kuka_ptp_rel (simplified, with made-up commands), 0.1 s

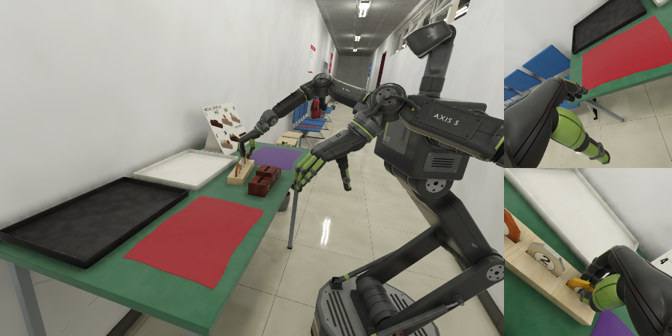R joints -66 139 28 77 95 -20 41, 621 -361 847, 1 0 -100, 100 -3 1, 8, tips 15 34 124, 21 59 125, 4 55 125, -13 53 122, -28 55 110. L joints 90 83 -73 125 74 -76 43, 427 336 998, 0 0 -100, -100 0 0, 96, tips 15 12 123, 21 -106 124, 4 -106 125, -13 -107 122, -28 -104 102. Torso joints 360. Base. Camera 602 916 1235, -1 -94 -33, -100 -1 6

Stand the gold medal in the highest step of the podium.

R: GRIP(0.7)
R: SET_thumb({thumb_x 0.0, thumb_y 1.2, thumb_z 0.0})
R: SET_index({index_x 0.0, index_y -1.2, index_z 0.0})
